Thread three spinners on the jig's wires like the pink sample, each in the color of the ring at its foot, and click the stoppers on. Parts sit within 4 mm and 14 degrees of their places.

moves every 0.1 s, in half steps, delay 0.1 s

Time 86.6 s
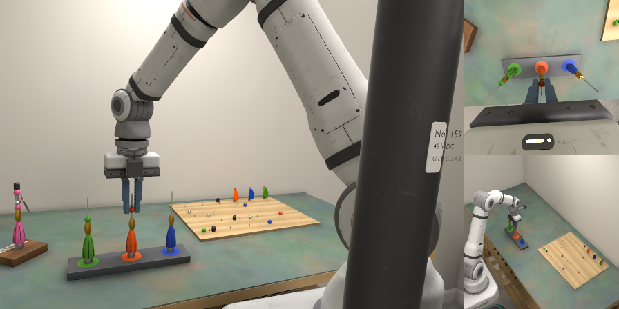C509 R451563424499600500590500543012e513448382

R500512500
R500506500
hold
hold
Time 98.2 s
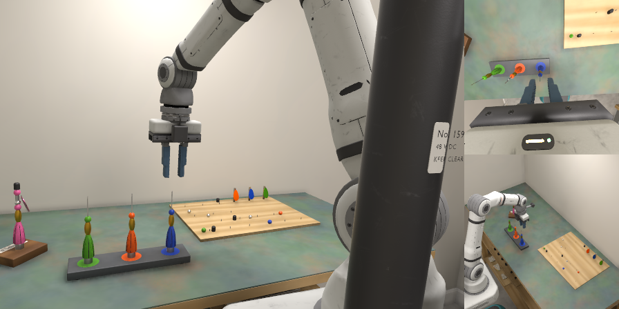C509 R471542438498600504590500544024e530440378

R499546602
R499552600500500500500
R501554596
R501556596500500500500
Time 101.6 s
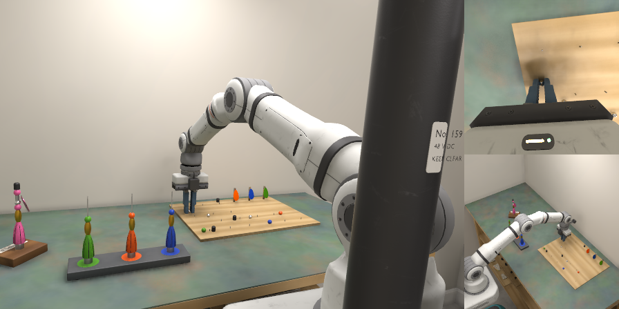C509 R472591511499600501590500544011e513498434

R494456482
R483440456
R471440430
R463446413
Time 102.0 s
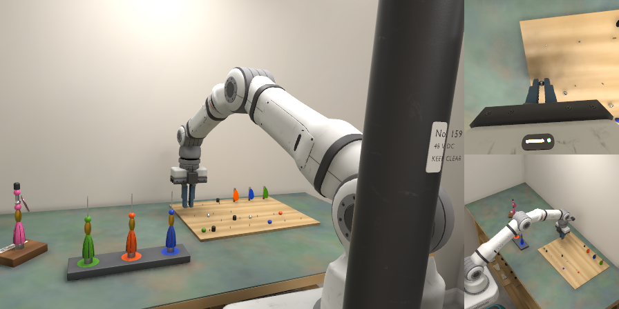C509 R471584507499600501590500544010e513491431

R459454403
R459458401
R459460403
R459460403
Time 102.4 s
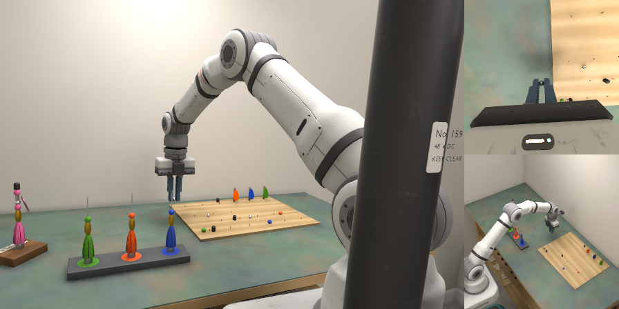C509 R462574487499600501590500544010e511475418

R461460403
R459460401
R459460403
R459460403
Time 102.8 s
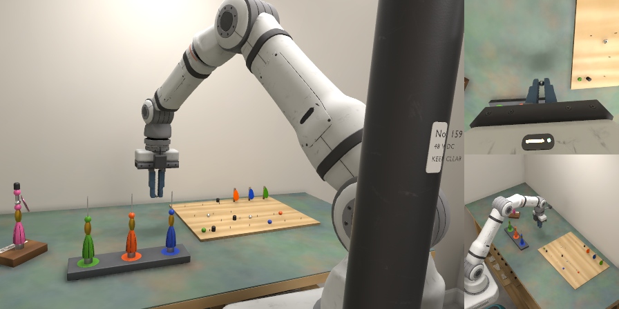C509 R453565466499600501590500544010e509464405

R459460403
R459460403
R459460403
R459460403
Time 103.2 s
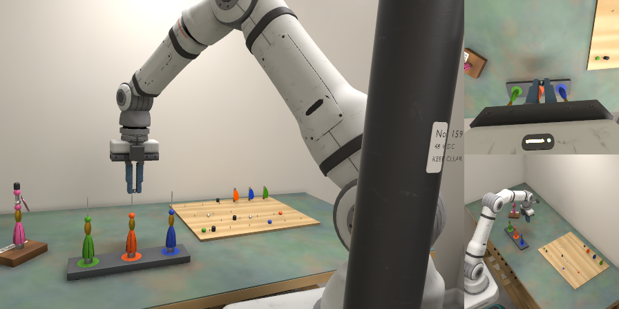C509 R444557446499600501590500544010e508456392

R459460403
R459464403
R463470409
R471490432
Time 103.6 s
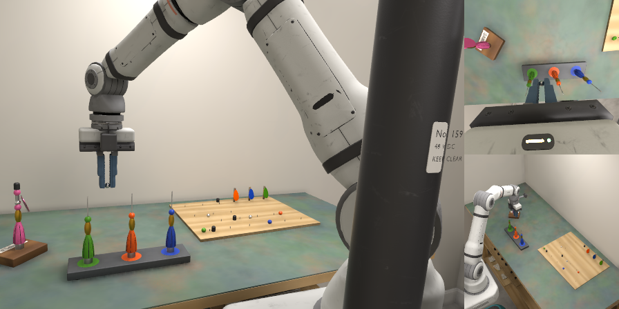C509 R435549425499600501590500544010e508451381

R483510460
R492514484
R498506496
hold
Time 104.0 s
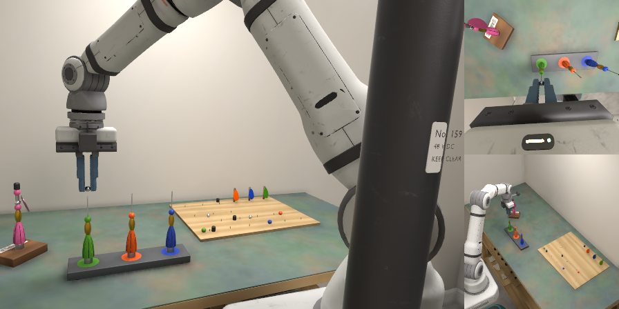C509 R430549415499600501590500544010e506451377

hold
R500506500
R500512500502500498500
R500516500
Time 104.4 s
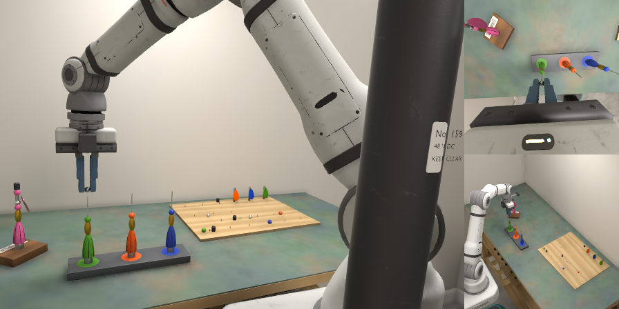C509 R430549415499600500590501544010e506451377

R500516500
R502516500
R502520498
R500530500
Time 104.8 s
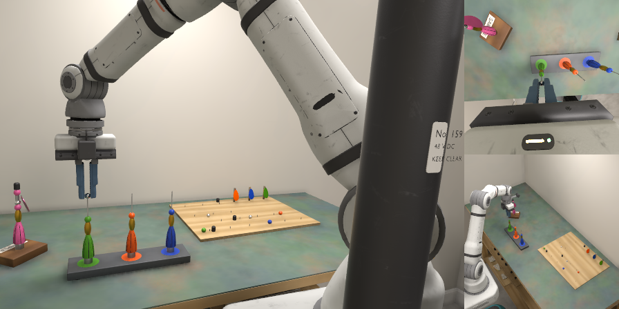C509 R430553415500600501590499544010e504452377

R500538500
R500534500
R500524500
R500514500
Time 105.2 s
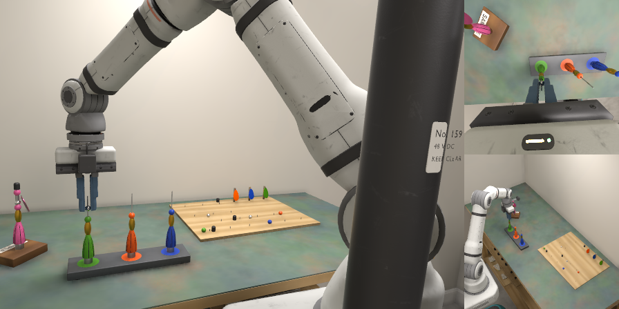C509 R430560415500600501590499544010e502454379

R500510500
hold
hold
hold
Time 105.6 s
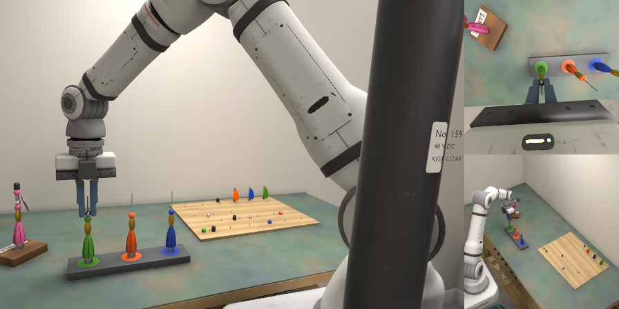C509 R430562415500600501590499544010e501455379

R500500500500500500512
hold
hold
hold
hold
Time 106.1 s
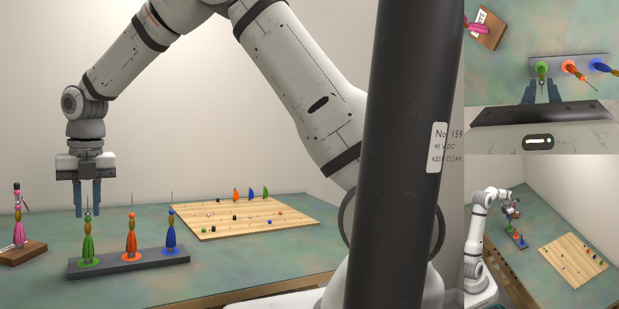C509 R430562415500600501590499544022e501455379

hold
R500478500
R500454500
R502426500
R506416506
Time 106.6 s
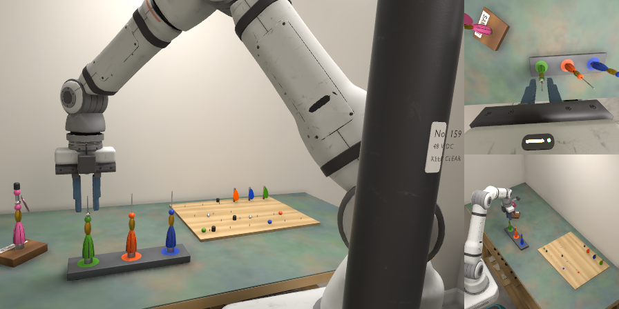C509 R430558415500600501590500544022e503453378

R522442534
R543484565
R553516585
R555528587
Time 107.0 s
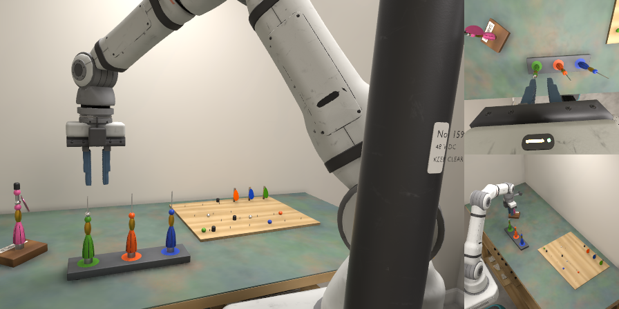C509 R435547421500600501590500544022e509450379

R555532585500500500500
R555534585
R555534585
R555534585500500500500
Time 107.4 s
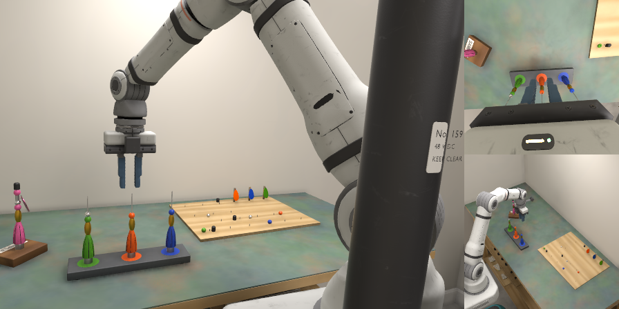C509 R447553440500600501590500544022e512452388

R555532585
R555534585
R553534585
R553532585
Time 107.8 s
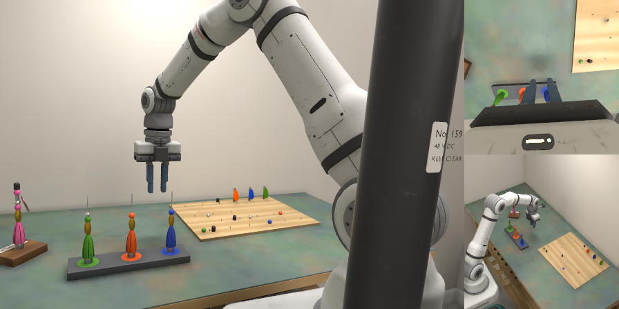C509 R459560458500600500590500544022e514456398

R555532585
R555532585
R555534585
R555534585
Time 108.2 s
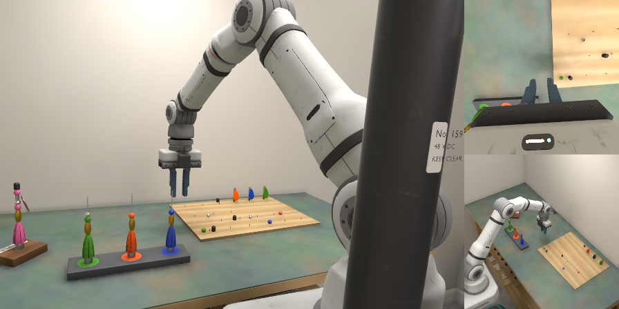C509 R471567476500600501590500544022e517462410

R555534583
R553536581
R549544575
R543552565500500500500
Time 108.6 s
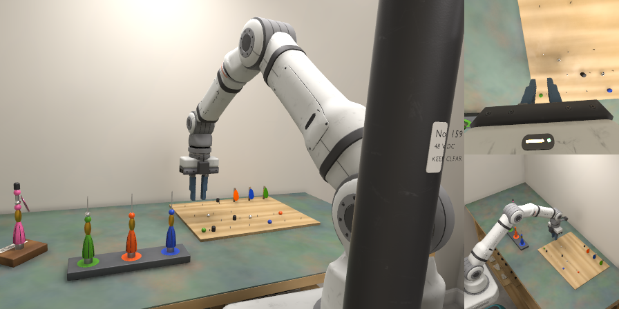C509 R483575494500600501590500544022e521472421

R529552542
R512544520
R502524506
hold
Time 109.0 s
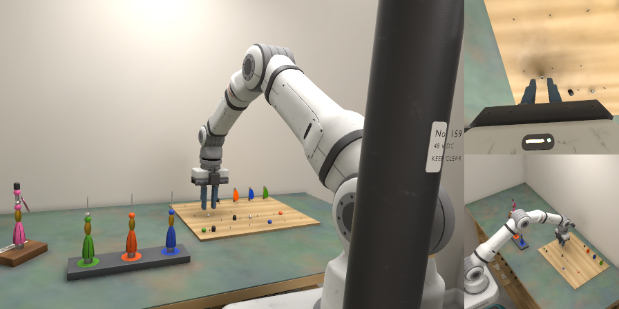C509 R489585504500600500590500544022e522481430

hold
R500498498
R500502498
R500510500
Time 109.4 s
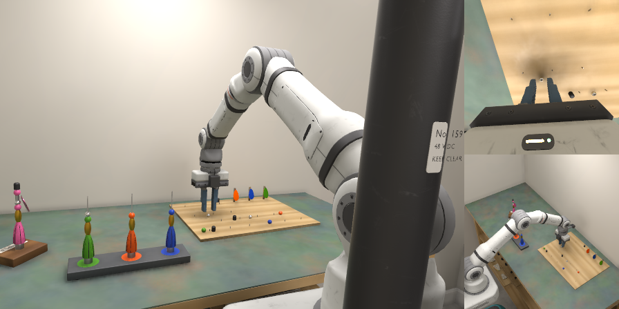C509 R489586504500600501590500544022e522482430

R500518500
R500520500
R502518498
R502512498
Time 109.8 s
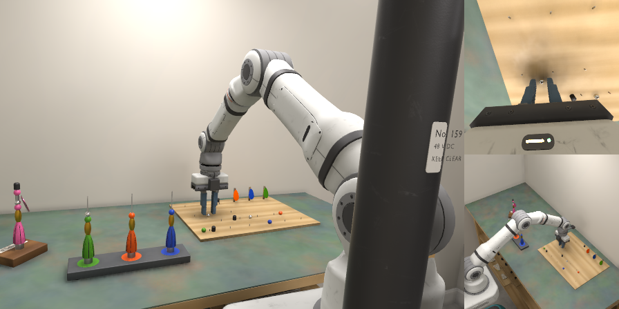C509 R489589504500600501590500544022e522483431

R500508500
hold
hold
R500498500500500500478
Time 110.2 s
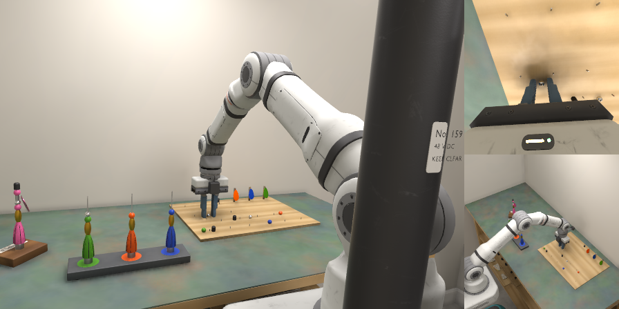C509 R489592504500600500590500544022e522484431

hold
hold
hold
hold
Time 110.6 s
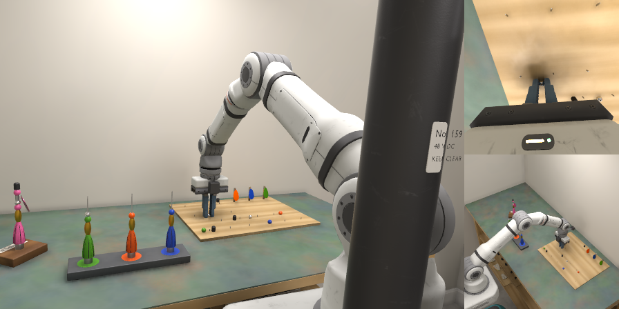C509 R489591504500600500590500544011e522484431

hold
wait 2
R498478494
R494456484
R483440460
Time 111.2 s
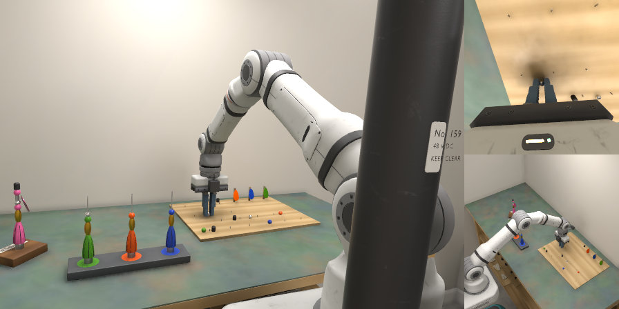C509 R489589503500600501590500544010e522483431

R471438436
R463442419
R459450411
R457454409
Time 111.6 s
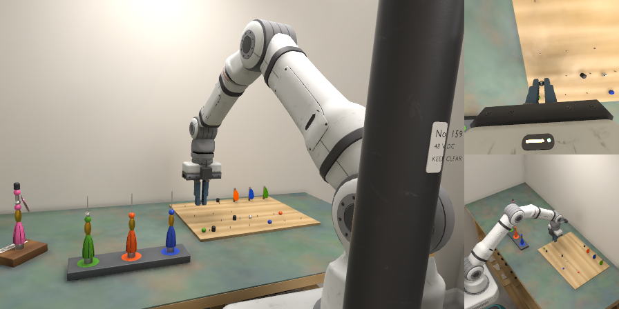C509 R482576489500600501590500544010e521471421

R457456409
R459456407
R459456407
R457454409
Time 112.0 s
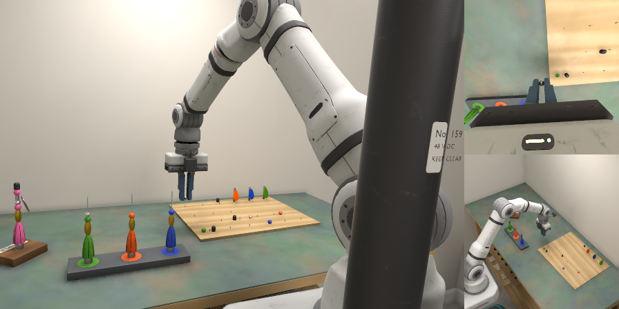C509 R473567470500600501590500544010e519459407

R457454409
R457454409
R459456409
R459456409
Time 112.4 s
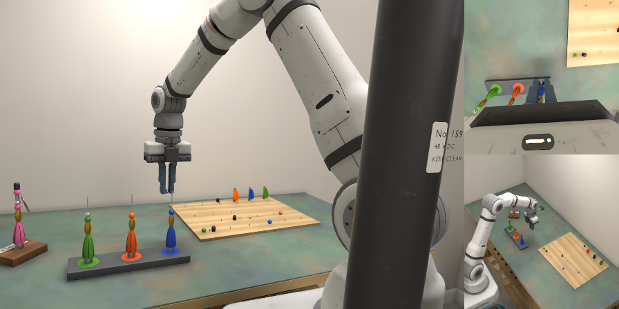C509 R463557450500600501590500544010e518451394

R457456409
R457458409
R461466415
R471488438
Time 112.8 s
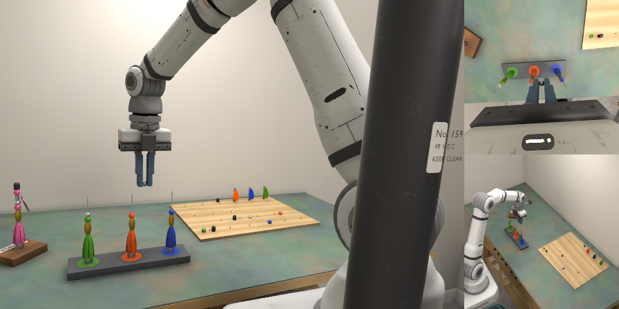C509 R454549431500600501590500544010e519446382

R483508462
R492514484
hold
hold
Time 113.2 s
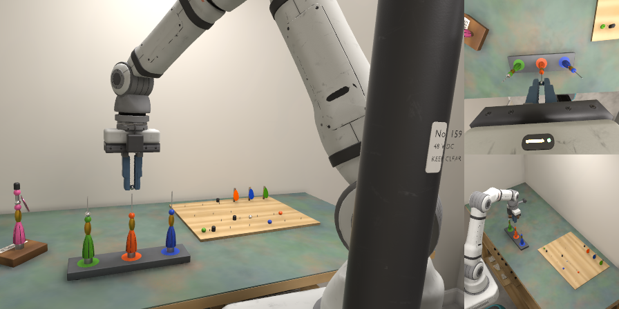C509 R451549424500600500590500544010e518445378

hold
hold
R502504500
R502510500
R500514500
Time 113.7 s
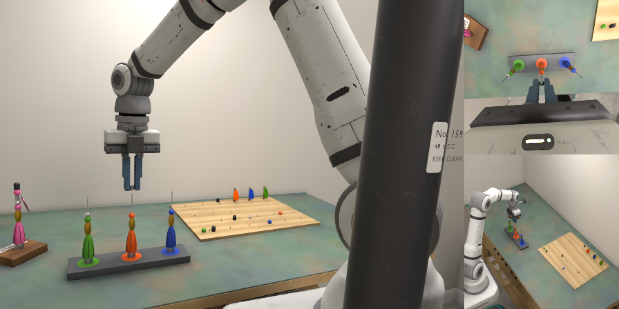C509 R451550424500600500590500544010e518445378

R500516500
R500518500
R500522500
R500530500
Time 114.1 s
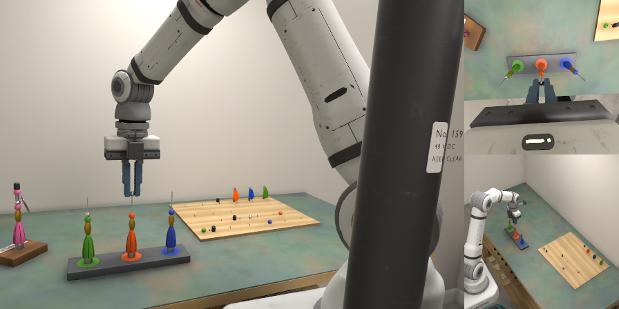C509 R451554424500600500590500544010e516446379

R500538498
R500534500
R502524500
R502516500
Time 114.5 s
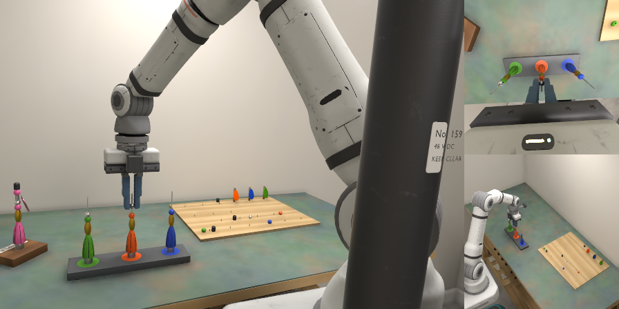C509 R451561424500600500590500544010e514448381

R500510500
hold
hold
hold
R500498500502500500512
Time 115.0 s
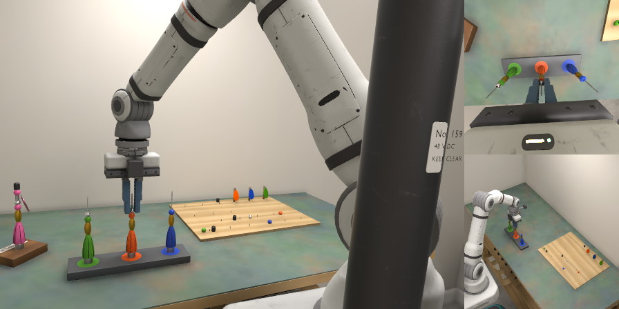C509 R451563424500600500590500544010e513449382

hold
R500500498500500500500
hold
hold
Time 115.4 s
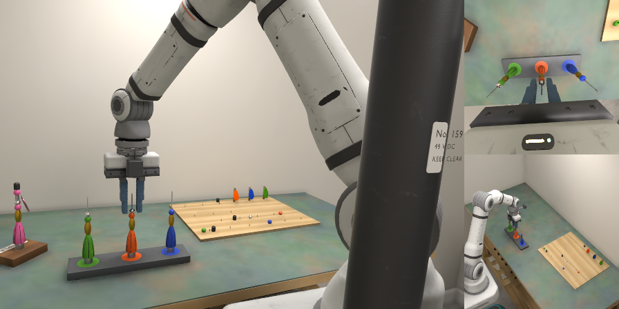C509 R451563424500600501590500544022e513448381

hold
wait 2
R500478500
R500452500
R502424500
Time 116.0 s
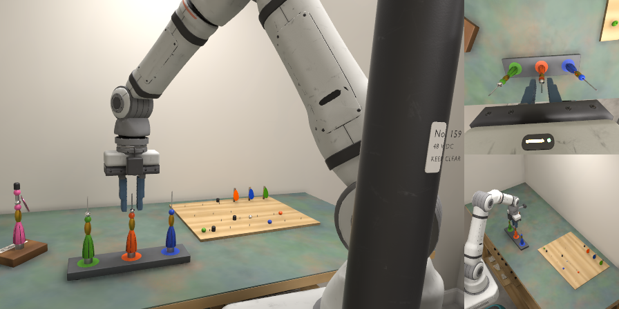C509 R451560424500600501590500544022e513448381

R506414506
R528442534
R553486563
R567518579
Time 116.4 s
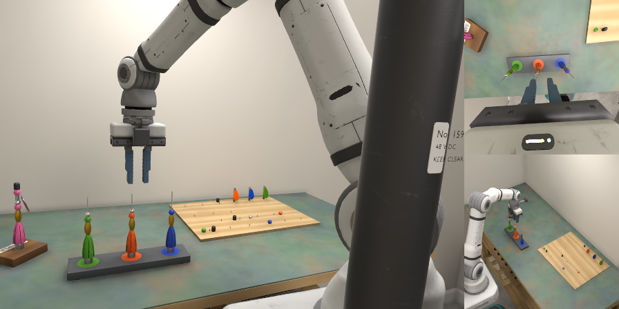C509 R455546428499600501590500544022e520444378

R569530579
R569534577
R569534577
R567534579
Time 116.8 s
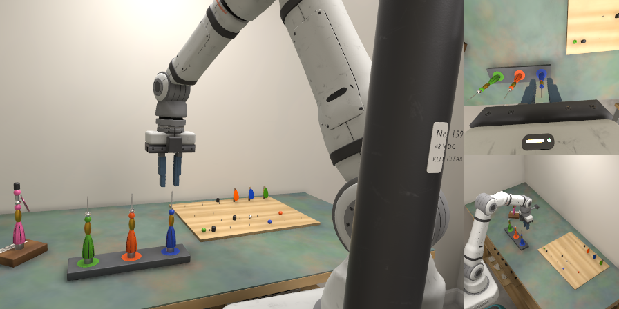C509 R470552445500600500590500544022e524445386

R567532579
R567532579
R569534577
R569534577
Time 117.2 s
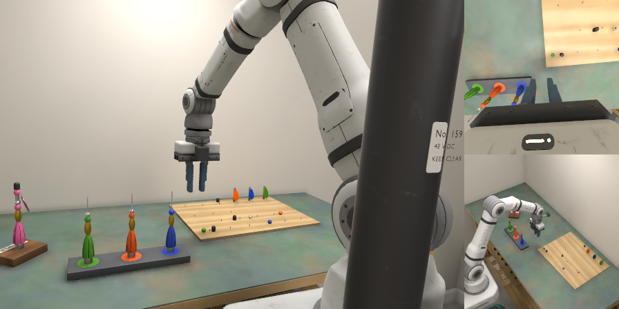C509 R484559462500600500590500544022e527449396

R567532579
R567532579
R567534579
R567534577
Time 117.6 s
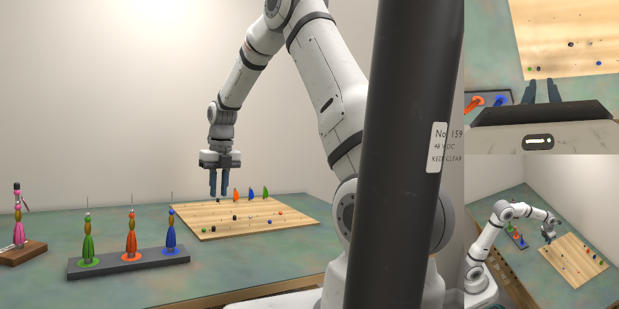C509 R499566478500600500590500544022e531454407

R567532577
R567532579
R567536577
R563544571
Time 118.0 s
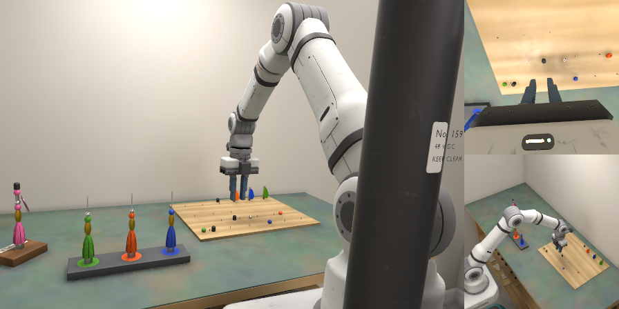C509 R514574495500600500590500544022e536463419

R553552561
R535552540
R516544518
R504524504
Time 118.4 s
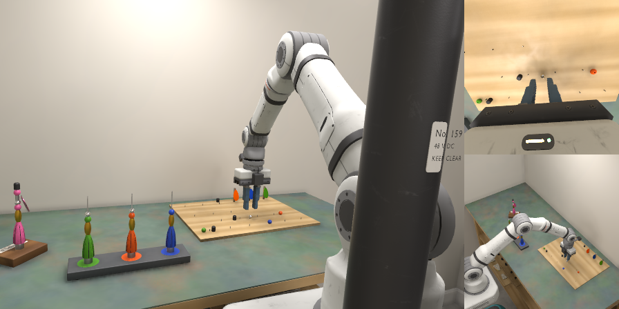C509 R523584506500600500590500544022e540473430

R500508500
hold
hold
R500510500
R500520500
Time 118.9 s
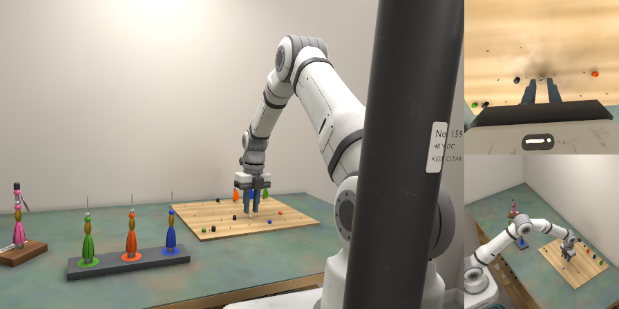C509 R524587506500600501590499544022e540475431

R500522500
R500516500
R500510498
R500506500
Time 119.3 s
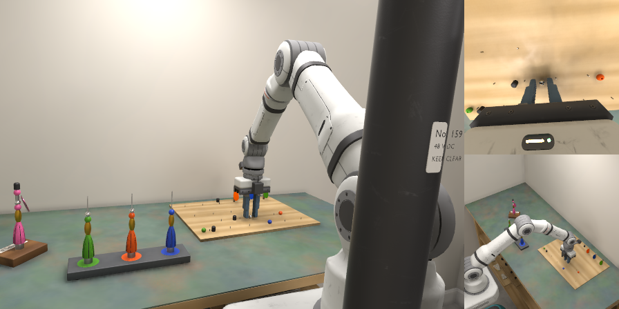C509 R524591506500600501590499544022e540477432

R500504500
hold
R502500498500500500478
hold
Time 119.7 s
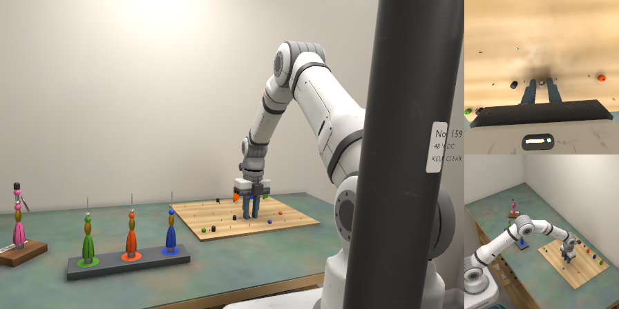C509 R524592506500600501590499544022e540478433

R500498500
hold
hold
hold
R498478496
